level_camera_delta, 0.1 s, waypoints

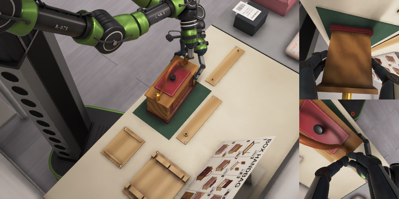R 105 1057 818, 0 100 2, -21 -2 98, 0, tips 0 -9 146, 12 5 145, -12 7 146. L 101 1168 818, -44 59 -68, 84 0 -55, 94, tips 0 56 145, 12 -56 146, -12 -55 147. Base. Camera 2039, -4 86 50, 100 4 0

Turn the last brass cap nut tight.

R501500500500400499500t500500500i500500500m500501500 L501500500500500499485t500497500i500503500m500502500 B500500500
